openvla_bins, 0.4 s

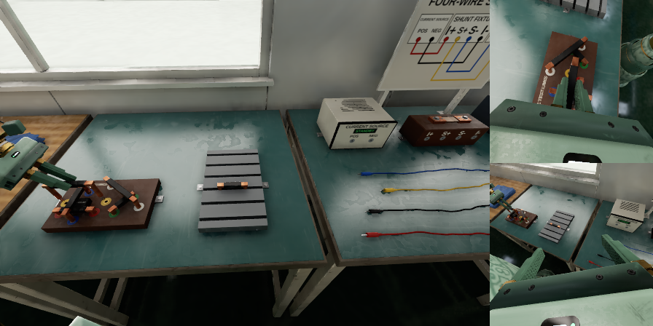R 282 -21 166, -43 -8 90, 80 -49 33, 110. L -445 48 520, 65 51 56, 5 71 -70, 15. Base. Camera 517, 0 -71 -71

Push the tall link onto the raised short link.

128 128 128 128 128 128 255 128 134 134 128 125 128 0 128 128 128
